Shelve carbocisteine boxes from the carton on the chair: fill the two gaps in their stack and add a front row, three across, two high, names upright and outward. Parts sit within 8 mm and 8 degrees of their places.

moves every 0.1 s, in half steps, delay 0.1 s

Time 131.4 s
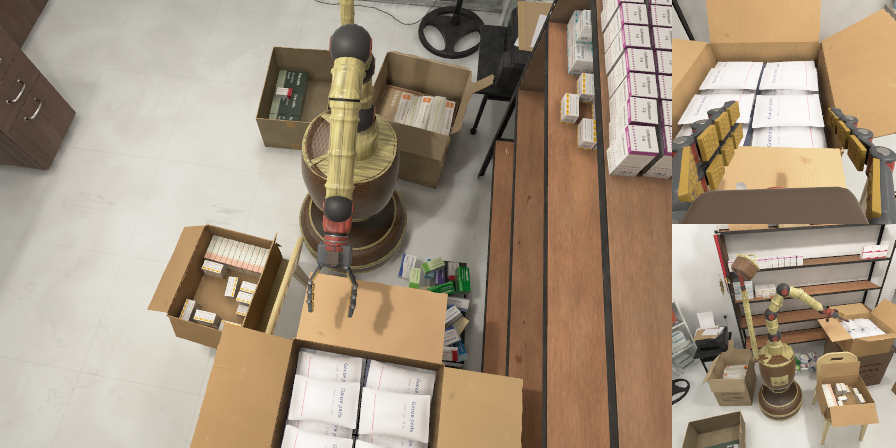C565 R478822335490547412401500511095e496732483

R358530539503526500500
R361534545503524500500
R364536550503524500500
R370540559503524500500
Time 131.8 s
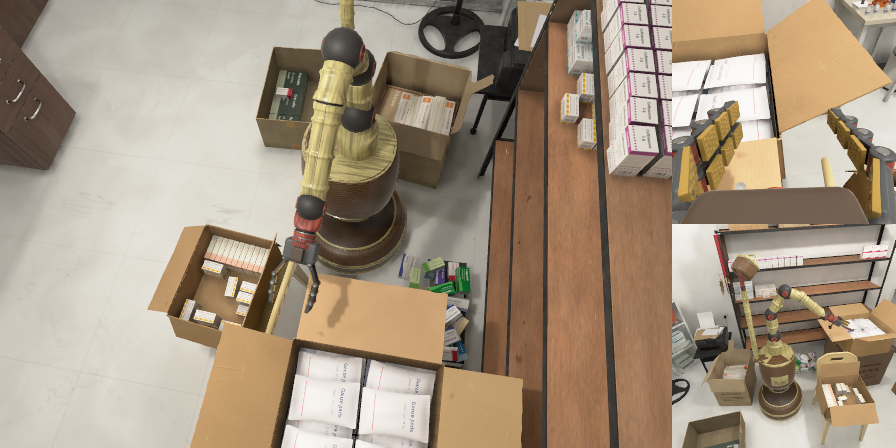C565 R450828342476549416404501528095e491733481

R373542564503526500500
R377546571503526500500
R380546574501524501500
R388550578501524501500
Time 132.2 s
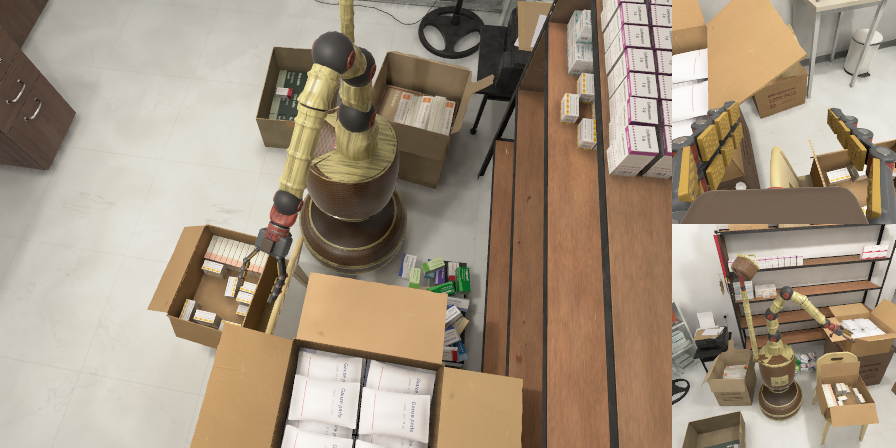C565 R420838356461551423411501545095e485735480

R392552582501524501500
R402554583501524501500
R412552582500522500500
R434540567500518500500
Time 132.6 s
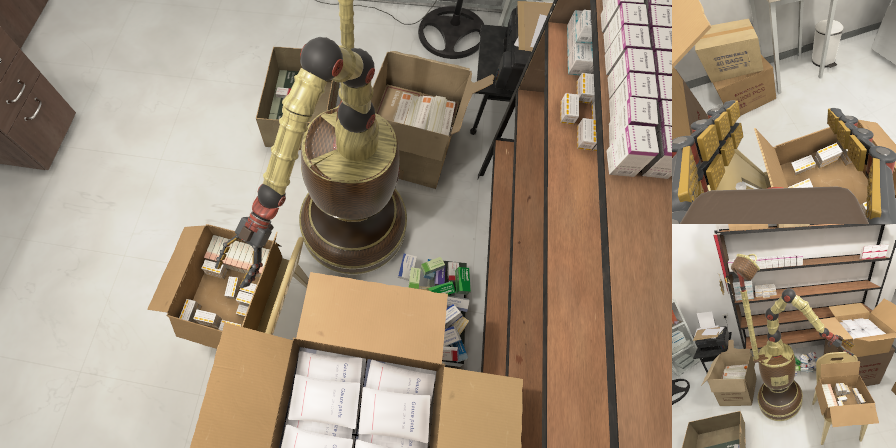C565 R399850372450552431419500559095e477738478

R457526548501512501500
R481510523
R496502510
R502498504500502500500
